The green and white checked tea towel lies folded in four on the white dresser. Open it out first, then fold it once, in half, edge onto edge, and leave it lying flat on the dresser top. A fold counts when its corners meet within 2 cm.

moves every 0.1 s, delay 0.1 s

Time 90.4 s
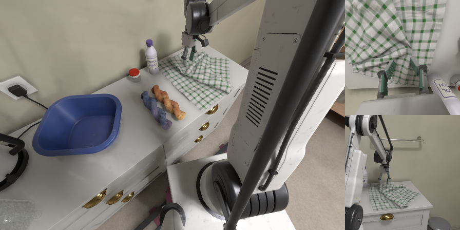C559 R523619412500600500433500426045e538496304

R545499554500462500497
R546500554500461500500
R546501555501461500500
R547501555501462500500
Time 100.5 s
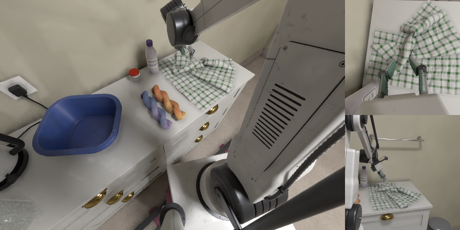C559 R522608411528589536580499439041e535490287

R566508531485498511500
R566510532486498511500
R567510532486498511500
R567510533486498510500
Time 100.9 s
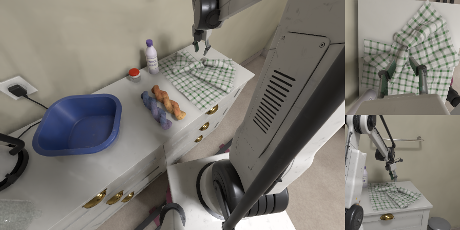C559 R542611421516597521581499441041e541492296

R567510533486498510500
R567510532486498510500
R566510532486498510500
R564509531486499510500
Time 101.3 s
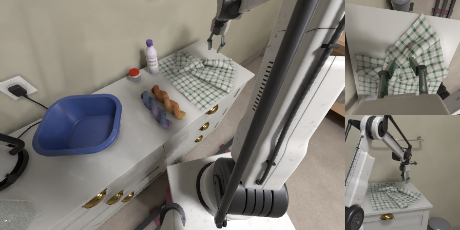C559 R563614431504600505582499443040e549500311

R560509529487499509500
R550507523489499507500
R538506518492499505500
R523503511
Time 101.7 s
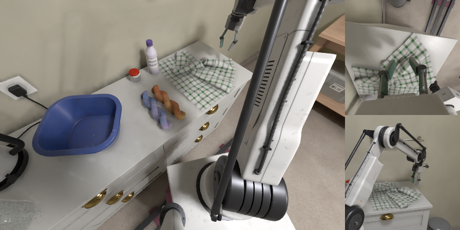C559 R581617440495599491583500444040e559512327

R512502506498500502500
hold
hold
hold
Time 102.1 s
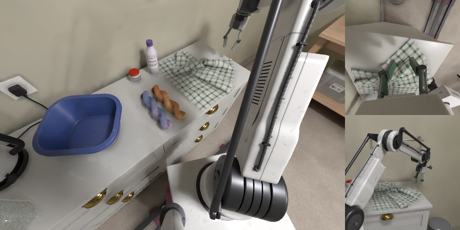C559 R585617442492599488583500445040e563516331

hold
R504507499499500501497
R508515497498501501495
R515526495496501503500
R519533494494502504500
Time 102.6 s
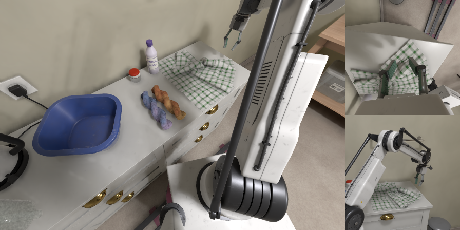C559 R586619441492599488583500444035e564517332

R519535494494502504500
R517534495494502504500
R512528496
R507525497498501501497
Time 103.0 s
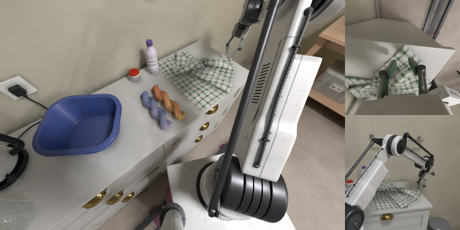C559 R592629440487598482582500443035e568524337

R504521498
R502518499
R501513500
hold
